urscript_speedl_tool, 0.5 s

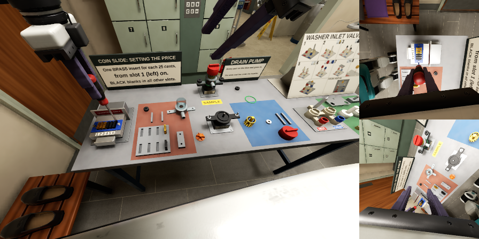R 77 103 309, -42 80 42, 33 57 -75, 54. L -250 228 291, 0 100 0, -27 0 96, 29. Base. Head -13 52. Camera 452, 0 78 62, 100 0 0

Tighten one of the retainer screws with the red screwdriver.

speedl(in_tool([0.000, 0.000, 0.000, 0.00, 0.00, 0.00]), a=5) # right
rq_move(148) # right
speedl(in_tool([0.000, 0.001, 0.022, 0.00, 0.00, 0.00]), a=5) # left
rq_move(255) # left
set_base([0.000, 0.000, 0.000])
set_head([0.00, 0.00])
